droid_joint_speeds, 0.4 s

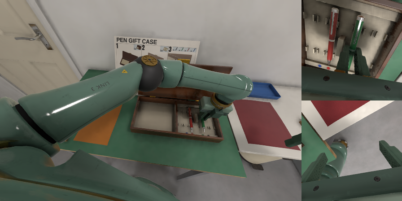R joints 136 73 -132 114 -113 96 -172, 429 -387 153, 0 0 -100, 0 -100 0, 110. L joints 93 -15 -103 53 122 -101 117, 493 -95 45, -3 12 -99, 28 -95 -12, 12. Torso joints 279. Base. Head 23 52. Camera 160 29 507, 57 24 -79, 39 -92 0

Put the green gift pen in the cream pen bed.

[0.00, 0.00, 0.00, 0.00, 0.00, 0.00, 0.00, 0.00, -0.08, 0.00, -0.03, -0.03, -0.08, 0.07, -0.04, 0.93, 0.000, 0.000, 0.000, 0.000, 0.00, 0.00]
